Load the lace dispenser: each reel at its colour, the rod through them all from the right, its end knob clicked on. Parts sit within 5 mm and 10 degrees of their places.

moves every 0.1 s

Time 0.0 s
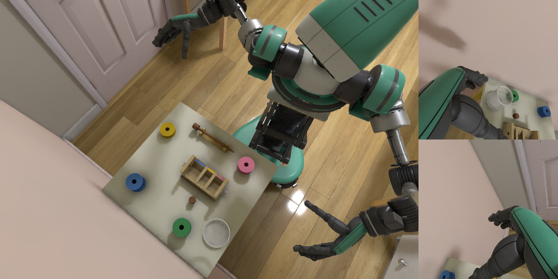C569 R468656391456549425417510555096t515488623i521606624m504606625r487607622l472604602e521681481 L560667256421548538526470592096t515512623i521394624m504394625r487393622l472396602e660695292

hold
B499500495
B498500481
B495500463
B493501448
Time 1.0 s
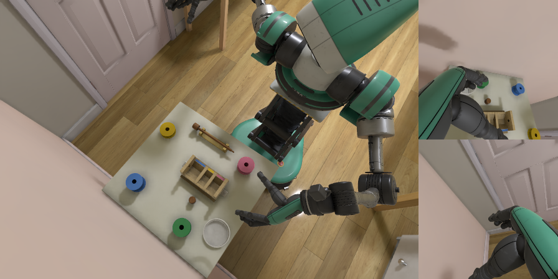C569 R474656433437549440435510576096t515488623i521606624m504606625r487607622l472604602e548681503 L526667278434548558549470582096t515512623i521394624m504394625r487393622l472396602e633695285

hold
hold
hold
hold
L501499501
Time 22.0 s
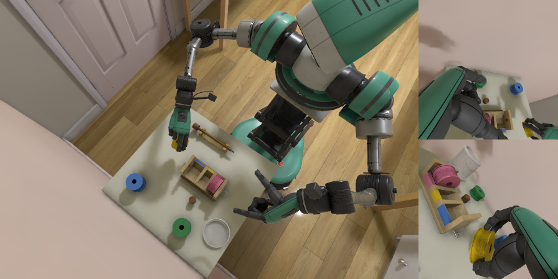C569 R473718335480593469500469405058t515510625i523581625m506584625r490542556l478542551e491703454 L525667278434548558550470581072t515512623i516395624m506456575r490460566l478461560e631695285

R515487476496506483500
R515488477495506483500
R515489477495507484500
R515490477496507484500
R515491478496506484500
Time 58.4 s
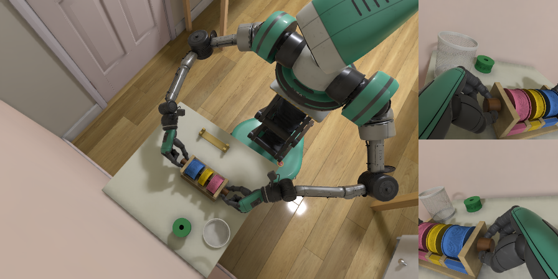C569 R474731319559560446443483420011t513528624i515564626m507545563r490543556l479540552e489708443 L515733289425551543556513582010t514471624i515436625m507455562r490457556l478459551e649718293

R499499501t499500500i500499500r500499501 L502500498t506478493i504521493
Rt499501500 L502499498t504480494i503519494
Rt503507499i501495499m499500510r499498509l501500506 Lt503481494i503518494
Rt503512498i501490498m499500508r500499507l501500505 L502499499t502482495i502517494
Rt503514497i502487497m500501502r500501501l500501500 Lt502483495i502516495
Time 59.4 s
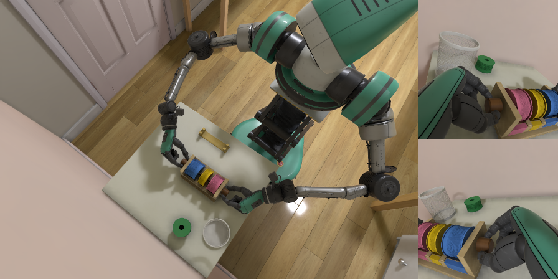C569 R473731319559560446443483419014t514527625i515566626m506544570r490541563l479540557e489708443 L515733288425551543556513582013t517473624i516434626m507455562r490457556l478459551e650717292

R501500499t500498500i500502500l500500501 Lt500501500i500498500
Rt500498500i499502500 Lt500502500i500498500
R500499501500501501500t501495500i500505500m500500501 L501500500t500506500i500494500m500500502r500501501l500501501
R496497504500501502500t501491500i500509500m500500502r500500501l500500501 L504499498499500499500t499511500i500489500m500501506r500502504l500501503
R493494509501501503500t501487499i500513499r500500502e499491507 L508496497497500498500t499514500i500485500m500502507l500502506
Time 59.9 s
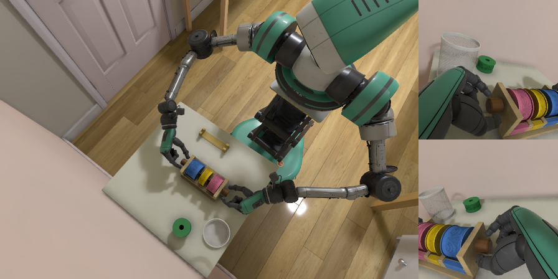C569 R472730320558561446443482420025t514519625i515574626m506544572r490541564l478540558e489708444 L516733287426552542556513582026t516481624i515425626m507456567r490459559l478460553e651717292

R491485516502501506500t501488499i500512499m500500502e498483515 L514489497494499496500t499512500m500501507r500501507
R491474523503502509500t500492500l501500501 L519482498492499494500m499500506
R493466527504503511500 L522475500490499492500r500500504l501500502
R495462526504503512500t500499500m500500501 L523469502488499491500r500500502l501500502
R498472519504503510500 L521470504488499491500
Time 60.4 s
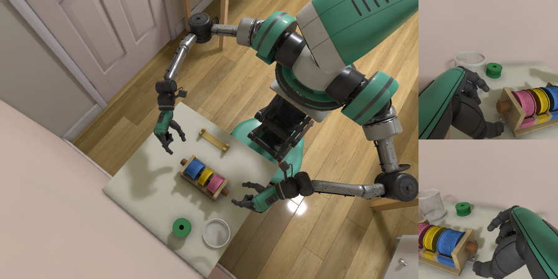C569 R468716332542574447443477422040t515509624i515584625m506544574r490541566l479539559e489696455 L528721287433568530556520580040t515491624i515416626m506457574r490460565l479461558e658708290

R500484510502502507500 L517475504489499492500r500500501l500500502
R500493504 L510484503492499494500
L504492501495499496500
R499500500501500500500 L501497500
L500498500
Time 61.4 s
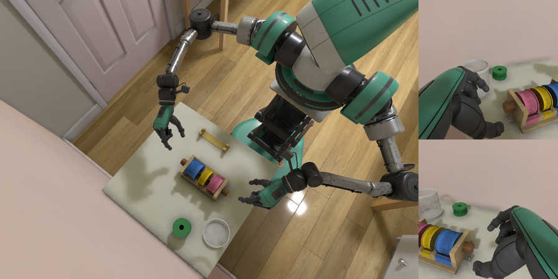C569 R468713334538576448443476422040t515509624i515584625m506544574r490541566l479539559e490693458 L532715287438576521557524579040t515491624i515416626m506457574r490460566l478461560e659703289

hold
hold
hold
hold
hold
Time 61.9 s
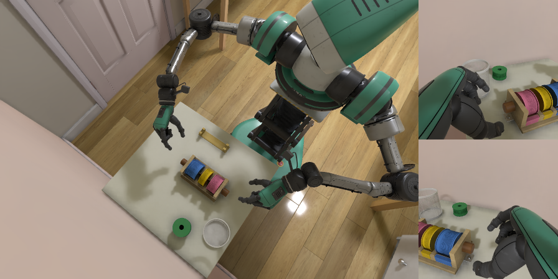C569 R468713334538576448443476422040t515509624i515584625m506544574r490541566l479539559e490693458 L532715287438576521557524579040t515491624i515416626m506457574r490460566l478461560e659703289

done
